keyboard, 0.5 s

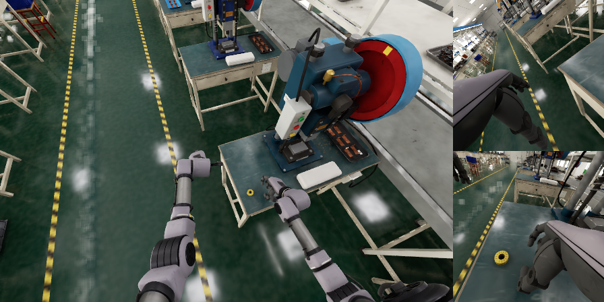R 190 868 260, -40 92 -4, -1 4 100, 26, tips 16 18 108, 23 74 110, 5 44 74, -11 40 66, -27 38 60. L -122 824 381, 0 100 0, 35 0 -94, 96, tips 15 12 123, 26 -105 124, 5 -106 125, -16 -106 122, -40 -102 103. Camera 923, 0 87 49, 100 0 0

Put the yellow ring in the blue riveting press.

R> a48 f28 s4 k2 e5 j5 x1
